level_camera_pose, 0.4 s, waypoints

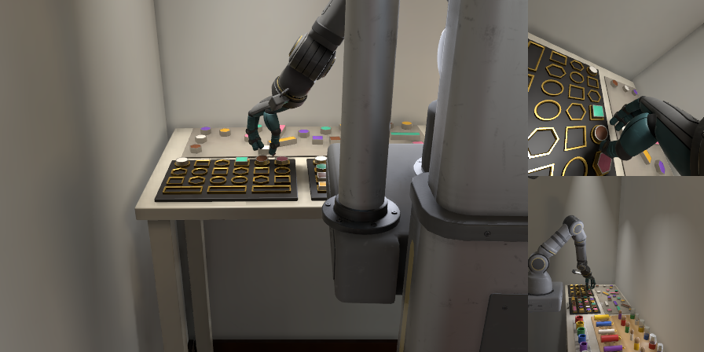R -8 388 975, -1 100 0, -69 -1 72, 28, tips 13 19 104, 18 60 106, 3 59 105. Base. Camera 430, -1 42 91, 100 2 0
R498597494499600500431499572028t500500500i500500500m500500500 B500500500

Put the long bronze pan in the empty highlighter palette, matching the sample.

R532593517500600500435500576027t500501500i500499500
